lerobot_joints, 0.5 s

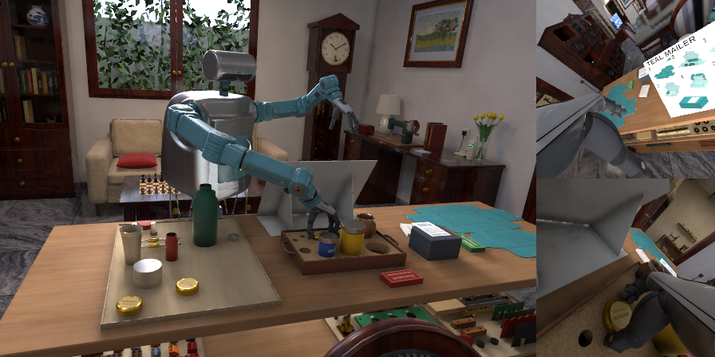R joints 89 26 -101 50 123 -45 -50, 642 -164 873, -1 2 -100, 52 86 1, 66, tips 15 6 124, 23 87 126, 6 87 125. L joints 100 76 -62 113 86 -85 27, 468 360 1151, 0 0 -100, -99 17 0, 96, tips 15 12 123, 23 -106 124, 6 -106 125. Torso joints 296. Base. Camera 1103 -1250 1391, -51 81 -28, 84 55 6
{"right_j1.pos": 88.8, "right_j2.pos": 26.2, "right_j3.pos": -101.0, "right_j4.pos": 50.3, "right_j5.pos": 123.2, "right_j6.pos": -45.3, "right_j7.pos": -50.2, "right_grip.pos": 69, "right_thumb_x.pos": 15.4, "right_thumb_y.pos": 5.9, "right_thumb_z.pos": 124.4, "right_index_x.pos": 23.3, "right_index_y.pos": 87.2, "right_index_z.pos": 125.5, "right_middle_x.pos": 6.3, "right_middle_y.pos": 87.0, "right_middle_z.pos": 125.3, "left_j1.pos": 100.1, "left_j2.pos": 76.4, "left_j3.pos": -61.8, "left_j4.pos": 113.0, "left_j5.pos": 85.7, "left_j6.pos": -84.8, "left_j7.pos": 26.7, "left_grip.pos": 100, "left_thumb_x.pos": 15.2, "left_thumb_y.pos": 12.0, "left_thumb_z.pos": 123.1, "left_index_x.pos": 23.3, "left_index_y.pos": -105.6, "left_index_z.pos": 124.3, "left_middle_x.pos": 6.1, "left_middle_y.pos": -106.2, "left_middle_z.pos": 125.3, "t1.pos": 295.5, "forward.pos": 0.0, "left.pos": 0.0, "turn_left.pos": 0.0}

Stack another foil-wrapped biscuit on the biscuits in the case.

{"right_j1.pos": 99.2, "right_j2.pos": 37.8, "right_j3.pos": -109.6, "right_j4.pos": 67.7, "right_j5.pos": 119.2, "right_j6.pos": -39.4, "right_j7.pos": -32.7, "right_grip.pos": 78, "right_thumb_x.pos": 15.3, "right_thumb_y.pos": 2.0, "right_thumb_z.pos": 124.4, "right_index_x.pos": 23.3, "right_index_y.pos": 92.2, "right_index_z.pos": 125.5, "right_middle_x.pos": 6.3, "right_middle_y.pos": 92.0, "right_middle_z.pos": 125.3, "left_j1.pos": 100.1, "left_j2.pos": 76.3, "left_j3.pos": -61.8, "left_j4.pos": 113.1, "left_j5.pos": 85.6, "left_j6.pos": -84.8, "left_j7.pos": 26.8, "left_grip.pos": 100, "left_thumb_x.pos": 15.2, "left_thumb_y.pos": 12.0, "left_thumb_z.pos": 123.1, "left_index_x.pos": 23.3, "left_index_y.pos": -105.5, "left_index_z.pos": 124.3, "left_middle_x.pos": 6.0, "left_middle_y.pos": -106.2, "left_middle_z.pos": 125.3, "t1.pos": 295.8, "forward.pos": 0.0, "left.pos": 0.0, "turn_left.pos": 0.0}
